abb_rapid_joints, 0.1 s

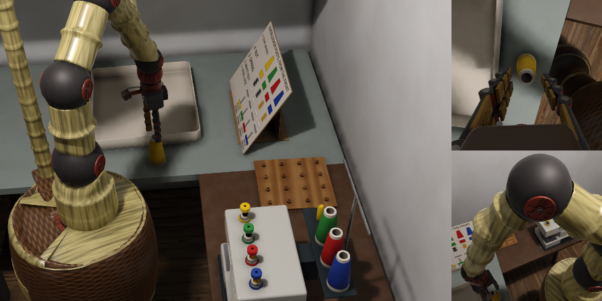R joints -44 4 41 107 0 29 51, 345 307 138, -1 -1 -100, -13 -99 1, 52. Torso joints 254. Base. Camera -168 -1185 1521, 33 65 -69, 89 -46 0
MoveAbsJ [-44.1,3.8,40.7,106.6,0.4,29.3,51.2], vmax, fine, tool0;
g_MoveTo 51.9;
Set_torso [254.4];
Set_base [0.0,0.0,0.0];

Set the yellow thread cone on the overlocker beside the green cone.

MoveAbsJ [-44.1,5.0,41.8,106.3,0.5,27.1,51.1], vmax, fine, tool0;
Set_base [0.1,0.0,0.0];
